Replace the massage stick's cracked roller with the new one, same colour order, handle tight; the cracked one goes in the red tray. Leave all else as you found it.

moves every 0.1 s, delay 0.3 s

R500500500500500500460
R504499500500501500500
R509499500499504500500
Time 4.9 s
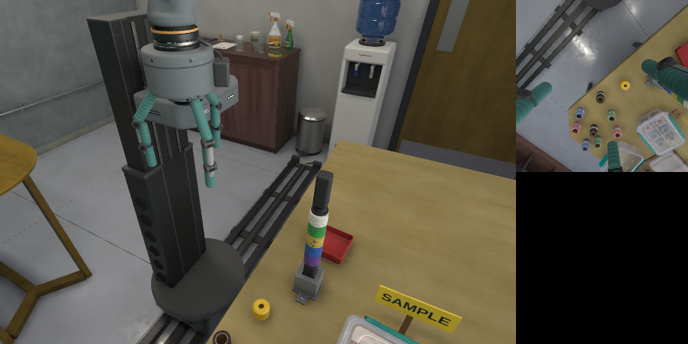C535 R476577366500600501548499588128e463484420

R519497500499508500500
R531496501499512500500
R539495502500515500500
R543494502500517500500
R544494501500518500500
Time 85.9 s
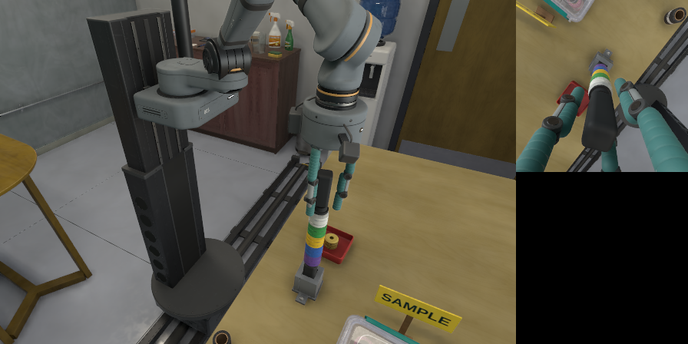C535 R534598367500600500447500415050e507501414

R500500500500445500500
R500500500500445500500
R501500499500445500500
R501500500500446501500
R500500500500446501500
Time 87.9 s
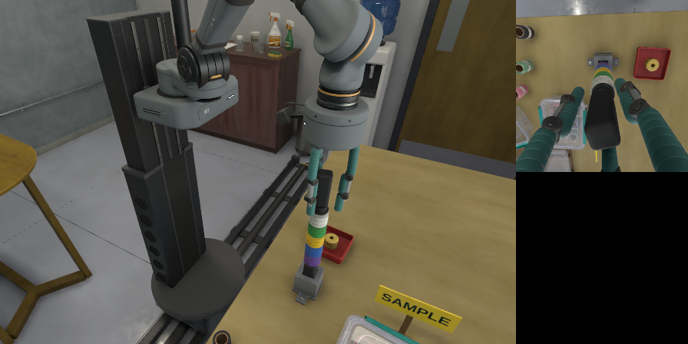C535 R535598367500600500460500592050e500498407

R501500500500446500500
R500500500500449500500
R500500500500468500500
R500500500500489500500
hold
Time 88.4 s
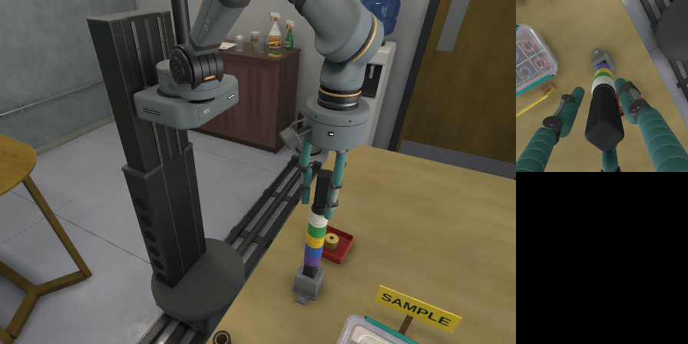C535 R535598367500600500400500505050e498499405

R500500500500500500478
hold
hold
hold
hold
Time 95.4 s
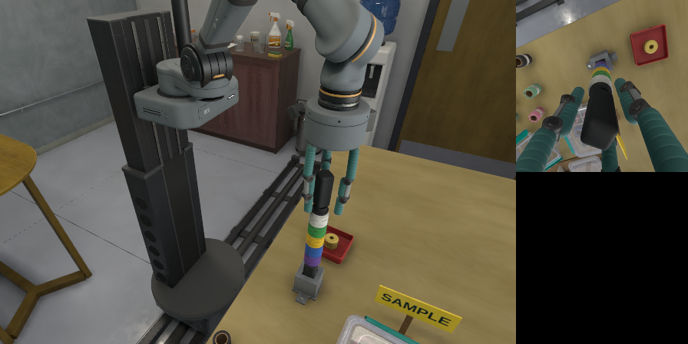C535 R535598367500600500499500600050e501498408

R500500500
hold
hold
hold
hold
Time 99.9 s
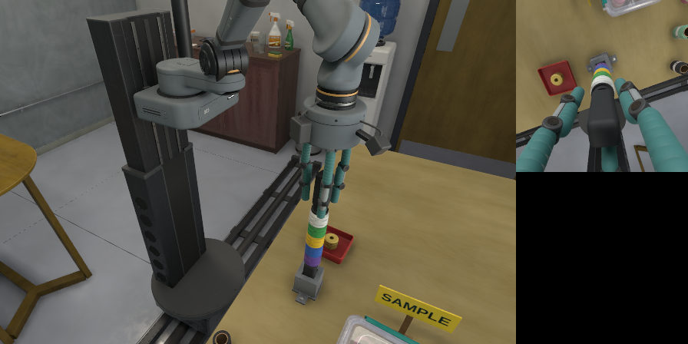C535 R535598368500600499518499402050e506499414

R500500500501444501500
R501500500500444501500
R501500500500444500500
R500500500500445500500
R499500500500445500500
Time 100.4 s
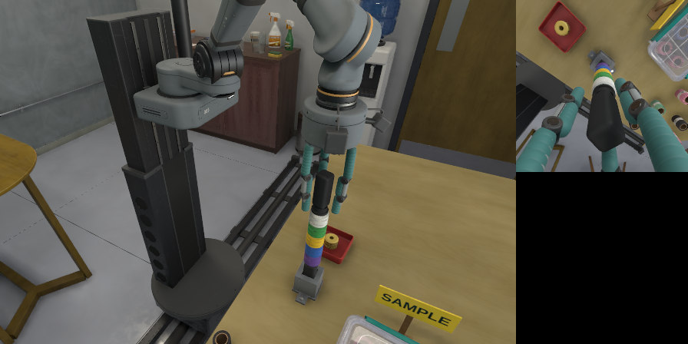C535 R535598368499600500590500457050e505498412

R500500500500445500500
R500500500500444501500
R500500500500444501500
R500500500500445501500
R500500500500445500500
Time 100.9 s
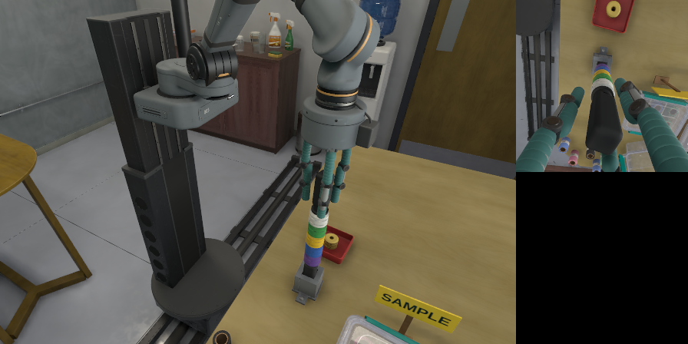C535 R535598368500600499582501557050e502497410

R500500500501445500500
R500500500501457501500
R500500500500479500500
hold
R500500500500500500500
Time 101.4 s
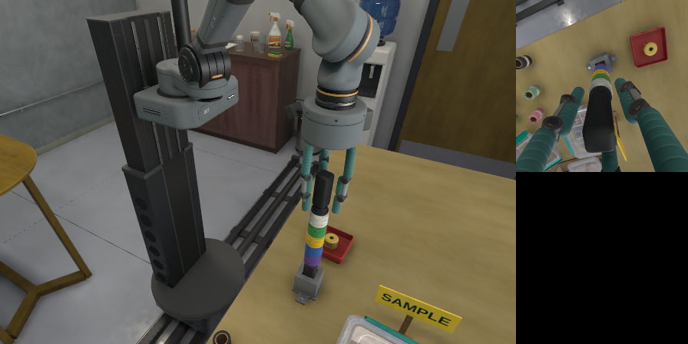C535 R535598368500600500496500600050e500498408

R500500500500500500472
hold
hold
hold
hold
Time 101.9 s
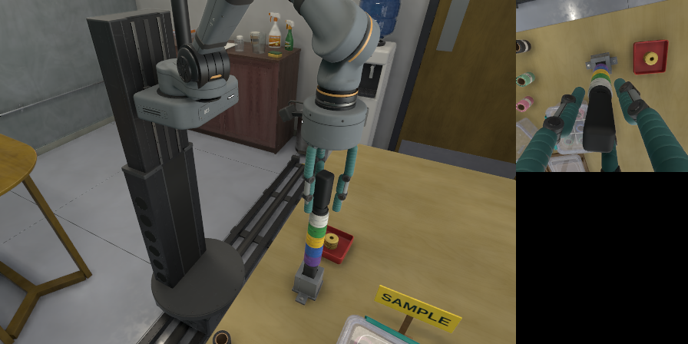C535 R535598368500600500494500600038e500497408

hold
hold
hold
hold
hold
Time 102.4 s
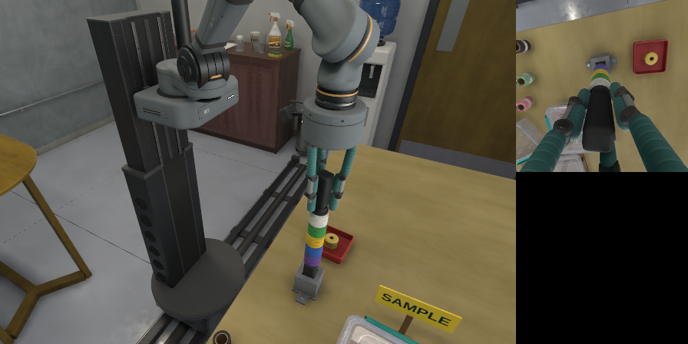C535 R535598368500600500495500600033e500497408

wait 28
R500500500500512500500
R501500499500533500500
R501500499500548500500
R501500499500552500500
R501500500500553499500
R501500499500552499500
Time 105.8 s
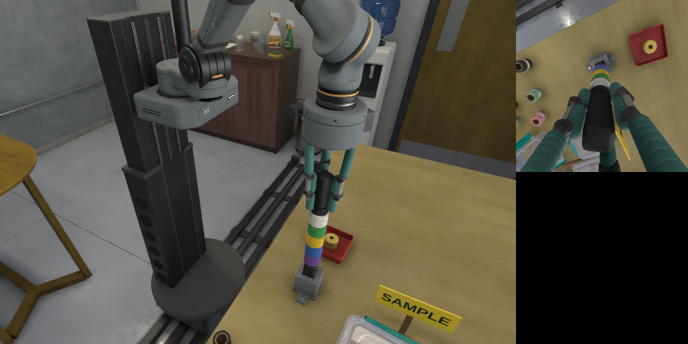C535 R535598368500600500545500589033e501498408

R501500499500552499500
R501500499500553499500
R501500499500552499500
R500500499500552499500
R500500499500553499500
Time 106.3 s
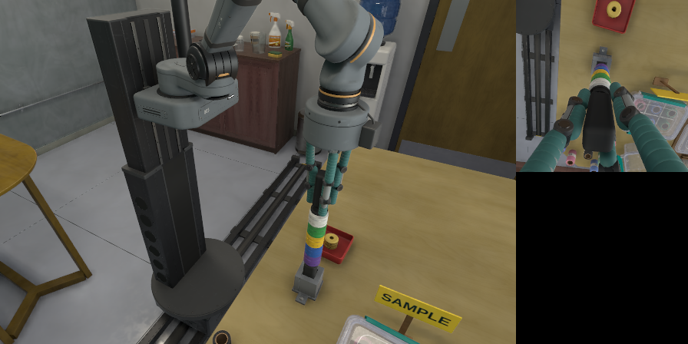C535 R536598367500600500599500511033e504498410

R500500499500552500500
R499500499500552500500
R499500499500552499500
R499500499500553499500
R499500500500552499500
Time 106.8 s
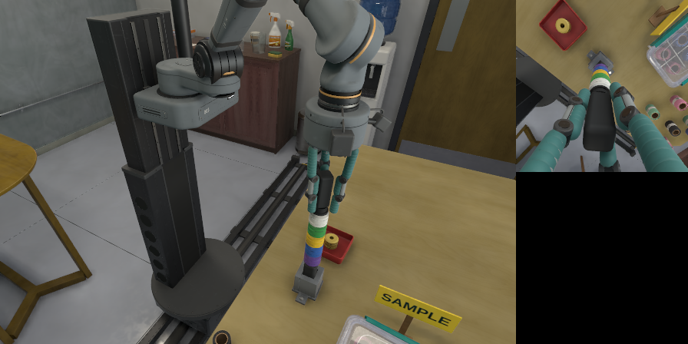C535 R535598367500600500571500430033e506499411

R499500500500552499500
R499500500500553499500
R500500500500548499500
R500500500500539499500
R500500500500529499500
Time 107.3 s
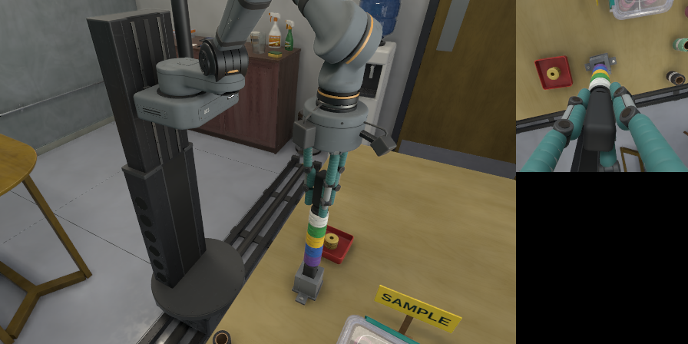C535 R535598367500600500480500402033e507501413

R500500500499522499500
R500500500499515499500
hold
hold
hold
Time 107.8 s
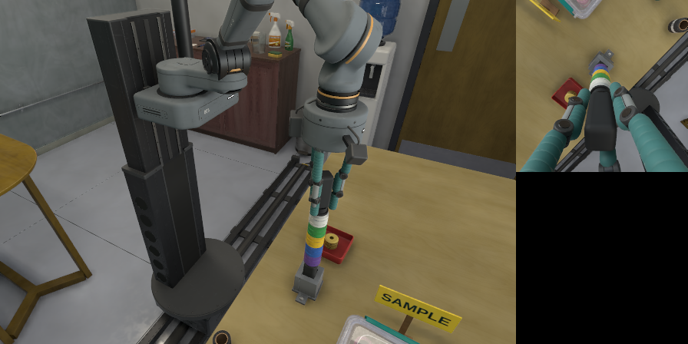C535 R535598367499600500437500422032e508501414

R499500500499504499520
hold
hold
hold
R501500500500501500500
hold
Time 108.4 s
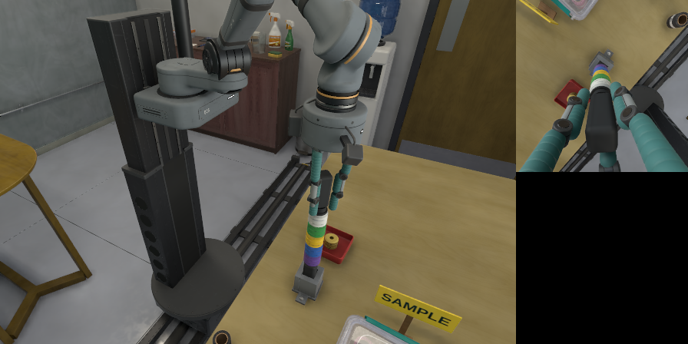C535 R534598367500600500434500424044e507501414

R500497499500500500540
R500492500500500500540
R500482500500500500540
R500470500500500500540
R500461500500500500536
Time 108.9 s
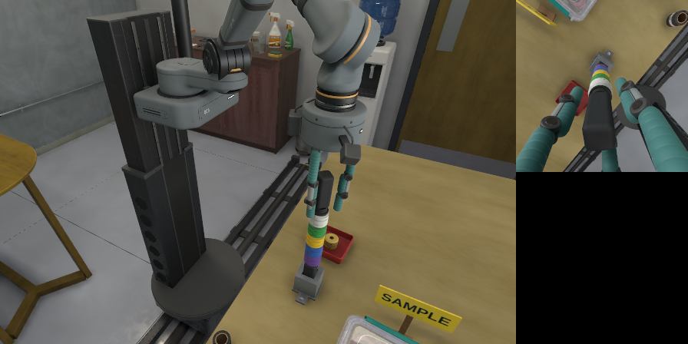C535 R534597367500600500434500425057e507501414

R500455501
R499455501
R500458500
R500467500
R500478500
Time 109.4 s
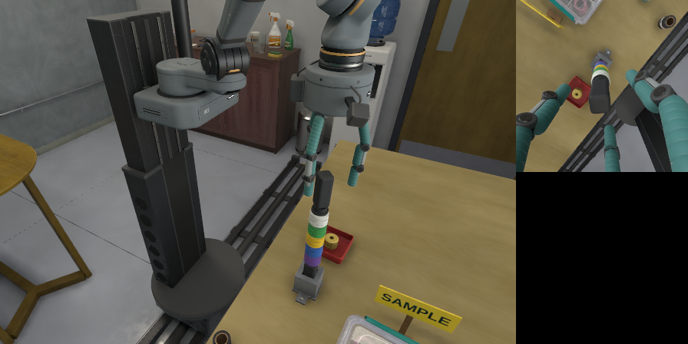C535 R534576367500600499434500425099e504496418

R500489500
R500496500
hold
hold
hold
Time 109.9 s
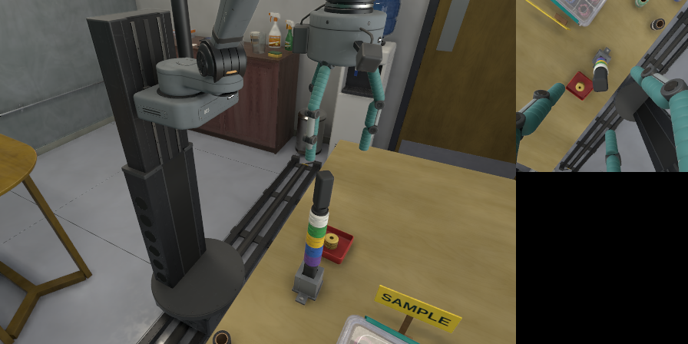C535 R534565367500600500434500425100e503495417

hold
hold
hold
hold
hold
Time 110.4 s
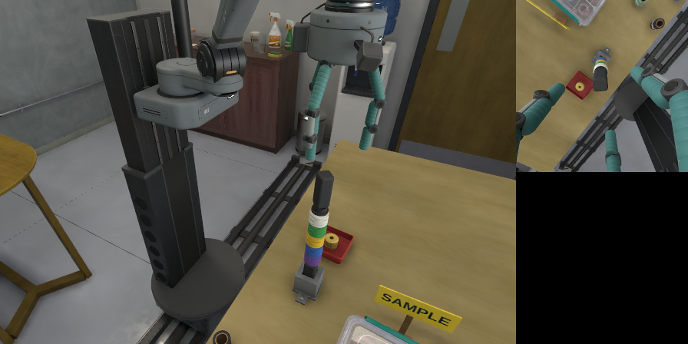C535 R534565367500600500434500425100e503495417

hold
hold
hold
hold
hold
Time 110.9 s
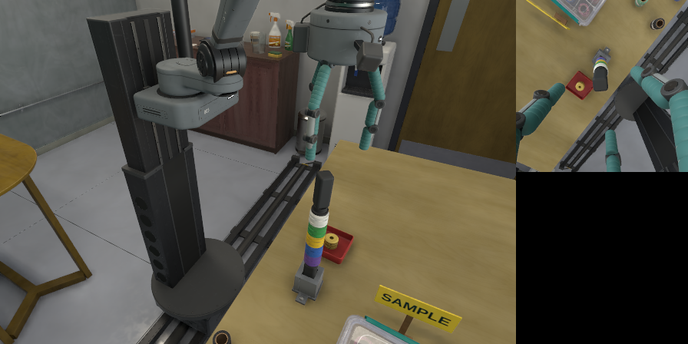C535 R534565367500600500434500425100e503495417

done
